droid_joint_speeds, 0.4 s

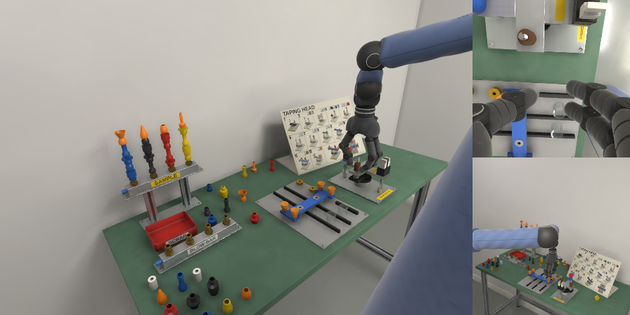R joints 112 59 -122 110 -74 6 -54, 691 -433 1015, 0 1 -100, -97 -22 0, 35, tips 0 -29 177, 15 28 178, -15 28 178. Torso joints 779. Base. Camera 41 272 1495, 84 -32 -44, -39 -92 -7

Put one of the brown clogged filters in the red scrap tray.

[0.09, 0.06, 0.00, -0.40, -0.14, 0.14, -0.46, 0.77, 0.000, 0.000, 0.000, 0.000, 0.000, 0.000, 0.000, 0.000, 0.000, -0.001, 0.000, 0.000, 0.000]
